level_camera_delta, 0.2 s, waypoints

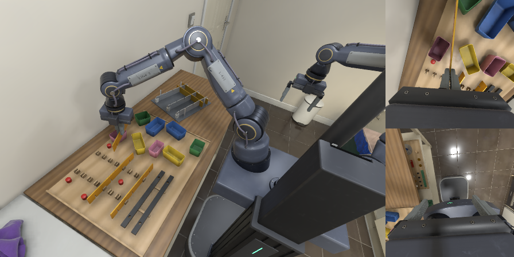R 525 411 643, 0 100 0, 90 0 -43, 110. L -219 577 522, 0 100 0, 100 0 -8, 2. Base. Camera 695, 10 70 71, 99 -15 0

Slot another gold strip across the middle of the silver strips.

R499500499500500500500 L530500550500488500498 B500500499
